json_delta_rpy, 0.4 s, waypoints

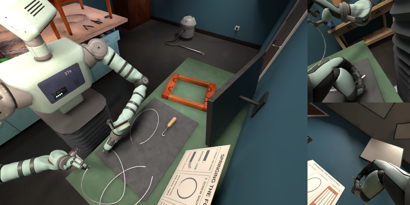R 391 -180 184, 95 24 -21, 21 4 98, 0, tips 15 31 91, 16 43 92, 6 38 52. L 299 -42 6, -32 -7 -95, -23 97 0, 0, tips 15 -31 90, 16 -43 91, 6 -36 59. Base. Camera 720 -182 834, -37 54 -76, 82 58 1

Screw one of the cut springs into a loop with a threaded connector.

{"right": {"position": {"x": 0.0, "y": 0.0, "z": 18.0}, "rotation": {"roll": -0.3, "pitch": -0.3, "yaw": 0.0}, "thumb": {"thumb_x": 0.9, "thumb_y": 11.0, "thumb_z": -5.9}, "index": {"index_x": 2.8, "index_y": -13.0, "index_z": -11.0}, "middle": {"middle_x": 0.0, "middle_y": 0.0, "middle_z": 0.1}}, "left": {"position": {"x": 0.0, "y": 0.0, "z": 10.0}, "grip": 0.02, "thumb": {"thumb_x": 1.0, "thumb_y": -11.0, "thumb_z": -5.7}, "index": {"index_x": 2.0, "index_y": 10.2, "index_z": -6.7}, "middle": {"middle_x": 0.0, "middle_y": 0.0, "middle_z": -3.6}}, "base": {"forward": -0.1, "left": -0.4, "turn_left": 0.0}}
